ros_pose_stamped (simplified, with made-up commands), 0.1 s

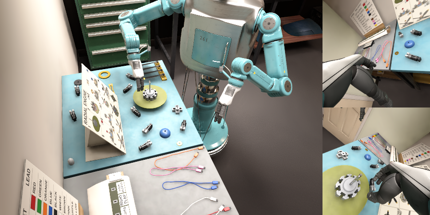R 467 -240 127, 0 0 -100, 76 64 0, 36, tips 15 22 124, 21 73 125, 4 72 125. L 455 195 149, 0 0 -100, -100 0 0, 96, tips 15 12 123, 21 -106 124, 4 -106 125. Base. Camera 1258 310 962, -61 -33 -72, -49 87 2
right_pose: {position: {x: 0.4672, y: -0.2402, z: 0.1268}, orientation: {x: -0.421, y: -0.907, z: 0.001, w: 0.001}}
right_gripper: {position: 0.0357}
right_thumb: {thumb_x: 0.0148, thumb_y: 0.0216, thumb_z: 0.1241}
right_index: {index_x: 0.0211, index_y: 0.0726, index_z: 0.1252}
right_middle: {middle_x: 0.0042, middle_y: 0.0721, middle_z: 0.1252}
left_pose: {position: {x: 0.4545, y: 0.1952, z: 0.1486}, orientation: {x: 0.707, y: -0.707, z: 0.000, w: 0.000}}
left_gripper: {position: 0.0960}
left_thumb: {thumb_x: 0.0152, thumb_y: 0.0120, thumb_z: 0.1231}
left_index: {index_x: 0.0212, index_y: -0.1057, index_z: 0.1242}
left_middle: {middle_x: 0.0041, middle_y: -0.1062, middle_z: 0.1253}
base: {forward: 0.0000, left: 0.0000, turn_left: 0.000}

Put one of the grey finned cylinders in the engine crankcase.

right_pose: {position: {x: 0.4673, y: -0.2402, z: 0.1148}, orientation: {x: -0.421, y: -0.907, z: 0.001, w: 0.001}}
right_gripper: {position: 0.0362}
right_thumb: {thumb_x: 0.0146, thumb_y: 0.0207, thumb_z: 0.1242}
right_index: {index_x: 0.0211, index_y: 0.0728, index_z: 0.1253}
right_middle: {middle_x: 0.0042, middle_y: 0.0723, middle_z: 0.1247}
left_pose: {position: {x: 0.4545, y: 0.1952, z: 0.1366}, orientation: {x: 0.707, y: -0.707, z: 0.000, w: 0.000}}
base: {forward: 0.0001, left: 0.0002, turn_left: 0.000}
